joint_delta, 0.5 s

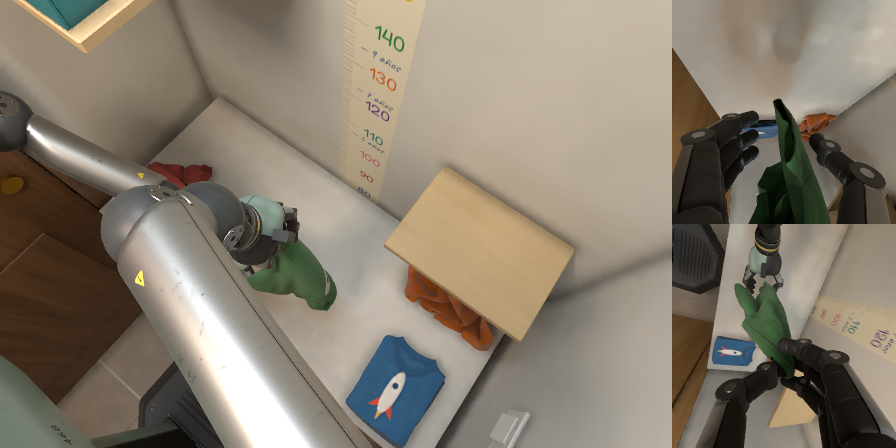R joints 132 24 -107 118 -73 15 157, 503 -76 544, 31 1 -95, 86 43 29, 0, tips 0 -4 142, 23 2 144, 0 12 148, -23 1 144. L joints 74 33 -119 98 -11 -8 -33, 510 -9 175, 23 -64 -74, 97 15 17, 57, tips 0 38 145, 23 -37 146, 0 -37 147, -23 -37 146. Torso joints 936. Base. Camera 386 -278 1176, 28 21 -94, 62 -78 1

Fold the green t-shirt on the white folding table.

R500500500500500500501500t500506497i500501500m500489496 L470455506443510504498499t500499500i500501500m500501500r500501500 B500500500
